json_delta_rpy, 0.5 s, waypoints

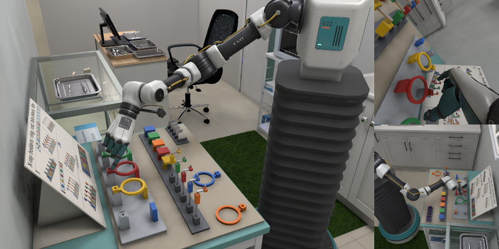R 513 -600 112, 22 -37 -90, 93 35 9, 60, tips 15 -4 124, 15 98 125, 6 43 74, -10 40 66, -22 39 59. Base. Camera 1239 -127 686, -84 -27 -48, -30 95 -1

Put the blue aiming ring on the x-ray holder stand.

{"arm": {"position": {"x": -31.6, "y": 17.0, "z": 2.8}, "rotation": {"roll": 7.8, "pitch": 0.1, "yaw": -34.4}, "grip": 0.63, "thumb": {"thumb_x": 0.0, "thumb_y": -0.4, "thumb_z": 0.5}, "index": {"index_x": 0.2, "index_y": -0.3, "index_z": 0.2}, "middle": {"middle_x": 0.0, "middle_y": 0.0, "middle_z": 0.1}, "little": {"little_x": 0.2, "little_y": 0.1, "little_z": 0.0}}, "base": {"forward": 0.1, "left": 0.0, "turn_left": 0.0}}
